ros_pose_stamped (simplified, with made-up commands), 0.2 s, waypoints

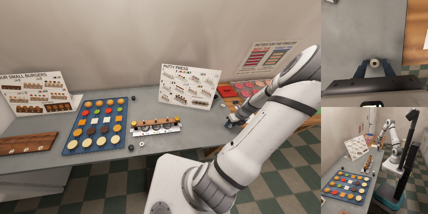R 471 -209 21, 1 0 -100, 38 -93 0, 46. Base. Head 15 52. Camera -3 169 684, 60 16 -78, 25 -97 0
pose: {position: {x: 0.4710, y: -0.2090, z: 0.0212}, orientation: {x: 0.981, y: 0.192, z: 0.003, w: 0.001}}
gripper: {position: 0.0460}
base: {forward: 0.0000, left: 0.0000, turn_left: 0.000}
head: {pan: 0.253, tilt: 0.899}

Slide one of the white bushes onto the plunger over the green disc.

pose: {position: {x: 0.4711, y: -0.2088, z: 0.0212}, orientation: {x: 0.982, y: 0.189, z: 0.004, w: 0.003}}
gripper: {position: 0.0160}
base: {forward: -0.0002, left: 0.0000, turn_left: 0.000}
head: {pan: 0.239, tilt: 0.897}
